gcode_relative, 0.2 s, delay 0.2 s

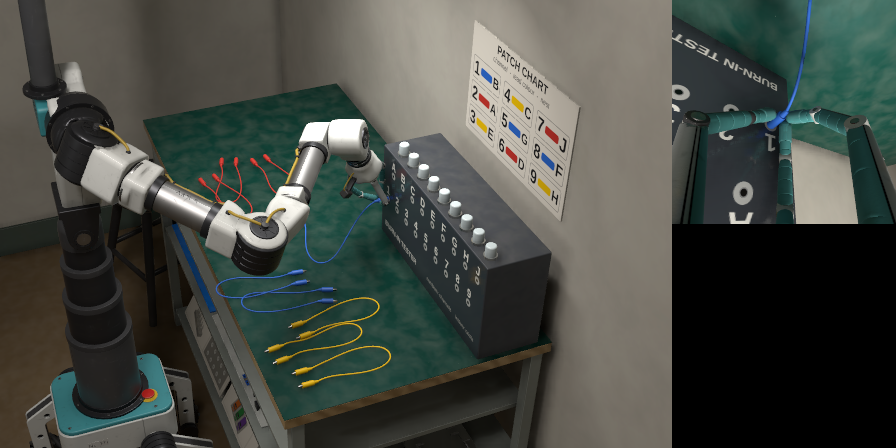R 700 -115 123, 39 34 -86, -19 94 29, 10, tips 0 -17 197, 8 5 197, -5 5 199. Base. Camera -80 -1931 1489, 28 76 -59, 94 -35 0

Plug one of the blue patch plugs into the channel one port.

G91 G1 X0.0 Y0.0 Z0.0 A0.0 B0.0 C0.0 S29.2
M100 (thumb) 0.0 1.0 0.5
M100 (index) 1.1 0.9 0.7
M100 (middle) -1.5 0.7 0.5
